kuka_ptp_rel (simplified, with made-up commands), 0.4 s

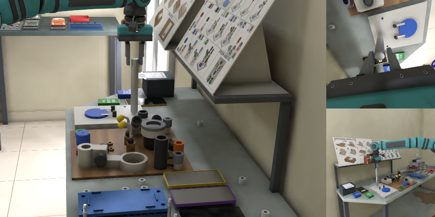R joints -16 13 79 0 88 -56, 762 203 206, 0 0 -100, -95 31 0, 31. Camera 50 -1216 637, 47 81 -35, 87 -49 4

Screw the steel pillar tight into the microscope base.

PTP_REL {A1 -0.05, A2 -0.03, A3 0.02, A4 -0.11, A5 -0.17, A6 -43.79}
